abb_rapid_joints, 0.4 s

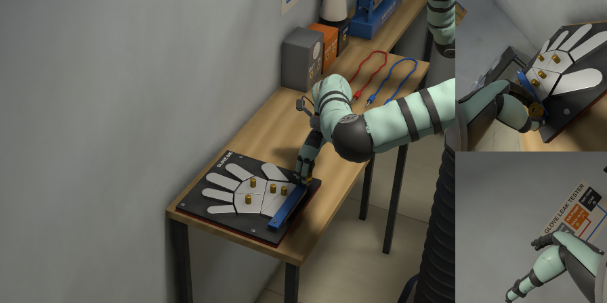R joints 44 15 -14 138 26 -91 148, 479 -73 482, 59 79 17, 81 -59 -5, 81, tips 13 -10 103, 18 89 104, 3 89 105. L joints 59 48 -73 101 110 -144 -148, 438 263 47, 0 0 -100, 2 -100 0, 26, tips 13 -20 105, 20 -59 106, 5 -58 106. Torso joints 281. Base. Camera -44 1471 1096, 40 -69 -60, -87 -49 -2
T_ROB_R: MoveAbsJ [43.9,14.6,-13.6,138.1,26.0,-91.0,148.4], vmax, fine, tool0;
T_ROB_R: g_MoveTo 80.6;
T_ROB_R: Set_thumb [12.6,-10.2,103.3];
T_ROB_R: Set_index [17.8,89.0,104.3];
T_ROB_R: Set_middle [3.4,89.5,105.3];
T_ROB_L: MoveAbsJ [59.2,48.5,-72.6,100.6,109.5,-144.4,-147.8], vmax, fine, tool0;
T_ROB_L: g_MoveTo 25.9;
T_ROB_L: Set_thumb [13.2,-19.9,104.8];
T_ROB_L: Set_index [20.5,-58.7,105.6];
T_ROB_L: Set_middle [4.9,-58.2,106.1];
Set_torso [281.0];
Set_base [0.0,0.0,0.0];

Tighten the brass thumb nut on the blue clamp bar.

T_ROB_R: MoveAbsJ [43.9,14.6,-13.7,138.2,25.9,-91.1,148.5], vmax, fine, tool0;
T_ROB_L: MoveAbsJ [69.0,45.7,-80.5,79.4,137.5,-133.8,-117.2], vmax, fine, tool0;
T_ROB_L: g_MoveTo 35.5;
T_ROB_L: Set_thumb [13.2,-14.9,104.8];
T_ROB_L: Set_index [20.5,-63.7,105.6];
T_ROB_L: Set_middle [4.9,-64.0,106.0];
